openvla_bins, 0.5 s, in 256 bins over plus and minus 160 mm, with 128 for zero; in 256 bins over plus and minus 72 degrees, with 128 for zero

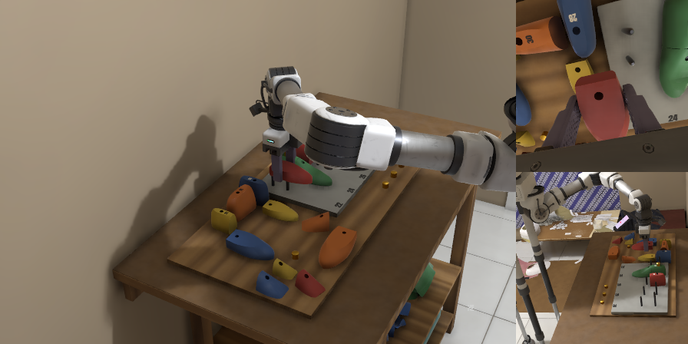R 61 -4 1518, 4 84 53, 52 -48 71, 50. Base. Camera 928, -4 -84 -54

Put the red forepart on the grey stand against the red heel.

177 86 189 128 128 128 91 128 128 128
